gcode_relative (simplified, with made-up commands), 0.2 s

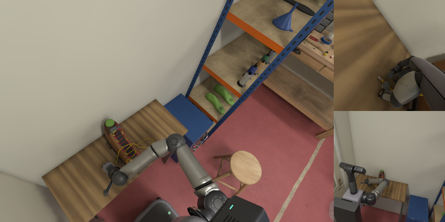R 504 46 7, 0 0 -100, 100 3 0, 5, tips 15 27 90, 15 52 91, 5 36 62, -8 34 55. Base. Camera 251 88 1043, 27 -46 -84, -68 -71 17

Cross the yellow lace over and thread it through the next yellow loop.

G91 G1 X-0.1 Y-7.5 Z1.1 A0.0 B0.0 C0.0 S4.9
